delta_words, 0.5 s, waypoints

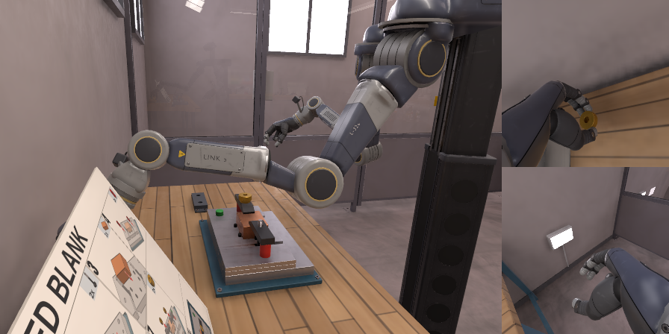R 98 274 1373, -45 79 -42, -69 0 72, 42, tips 15 18 124, 24 75 125, 6 75 125, -10 40 66, -21 39 59. L -273 337 502, 0 100 0, 83 0 55, 25, tips 15 -25 124, 23 -66 125, 6 -66 125, -9 -40 59, -21 -40 53. Base. Camera 1212, 1 27 96, 100 -3 0

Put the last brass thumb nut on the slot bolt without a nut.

R away 1 tipaway 0t500500500i500500500r500500500l499500500 L right 80 up 70 away 40 ccw 13 close 14t501485497i499506499m500506498r500499497l500500499 B500500500
